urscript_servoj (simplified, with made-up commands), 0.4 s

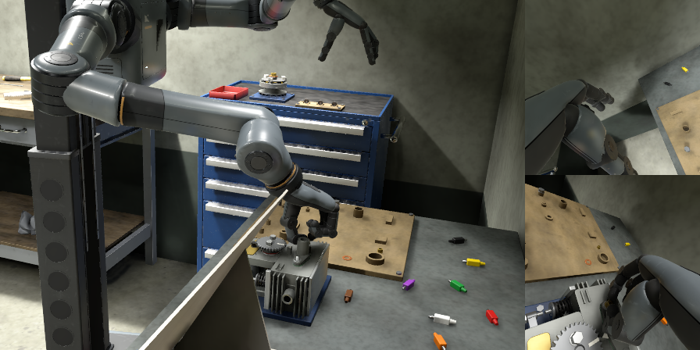R joints 3 76 -12 93 95 -46 -31, 541 -478 85, 4 4 -100, 88 47 5, 0, tips 17 35 108, 25 56 110, 6 44 74, -13 40 67. L joints 81 39 -57 104 55 -95 74, 606 -12 363, 0 0 -100, -100 0 0, 96, tips 17 13 122, 29 -106 123, 6 -107 125, -18 -107 121. Torso joints 746. Base. Camera 523 -1417 522, -7 95 -32, 99 9 4
right: servoj([0.0548, 1.3186, -0.2122, 1.6164, 1.6613, -0.8057, -0.5382])
right: rq_move(255)
right: set_thumb([0.017, 0.035, 0.108])
right: set_index([0.025, 0.056, 0.110])
right: set_middle([0.006, 0.044, 0.074])
right: set_ring([-0.013, 0.040, 0.067])
left: servoj([1.4052, 0.6827, -0.9928, 1.8091, 0.9554, -1.6578, 1.2856])
left: rq_move(0)
left: set_thumb([0.017, 0.013, 0.122])
left: set_index([0.029, -0.106, 0.123])
left: set_middle([0.006, -0.107, 0.125])
left: set_ring([-0.018, -0.107, 0.121])
set_torso([0.746])
set_base([0.000, 0.000, 0.0000])

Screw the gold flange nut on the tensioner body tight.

right: servoj([0.0156, 1.3433, -0.2220, 1.6642, 1.5882, -0.7338, -0.3925])
right: set_thumb([0.018, 0.041, 0.105])
right: set_index([0.025, 0.050, 0.106])
right: set_middle([0.006, 0.044, 0.070])
right: set_ring([-0.013, 0.040, 0.062])
set_base([0.000, 0.000, -0.0004])
